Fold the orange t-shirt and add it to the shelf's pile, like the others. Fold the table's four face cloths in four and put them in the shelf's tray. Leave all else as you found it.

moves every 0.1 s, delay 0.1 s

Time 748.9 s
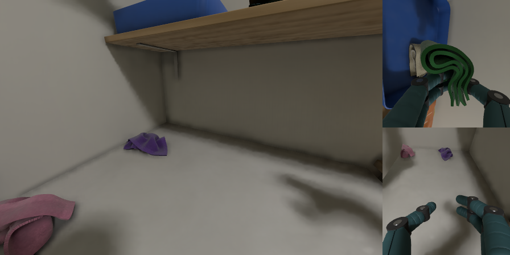C524 R587522281434558547551489585036t500473645i512525646m488526646e621498179 L489424372535549580520413545008t500531645i512505644m488506644e408431301 E526524

L490505520501498500500
L490505520501498500500
L490505519
L491505519500498500500
L491505520
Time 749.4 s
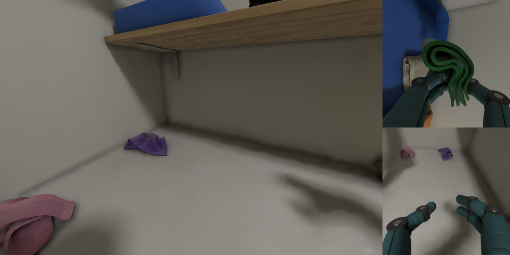C524 R587522281434558547551489585036t500473645i512525646m488526646e621498179 L484427383532549581518413546008t500531645i512505644m488506644e408434303 E526524

L491505520501498500500
L490506520501498500500
L490506520500498500500
L490505520500498500500
L491505520501498500500
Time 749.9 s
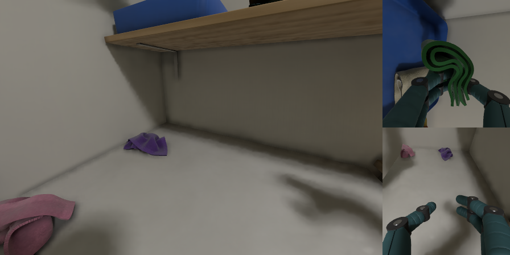C524 R587522281434558547551489585036t500473645i512525646m488526646e621498179 L478430394529549582516413546008t500531645i512505644m488506644e410436305 E526524

L491505519501498500500
L491504517
L493503513500499500500
L496502509500499500500e503498500
L498501505
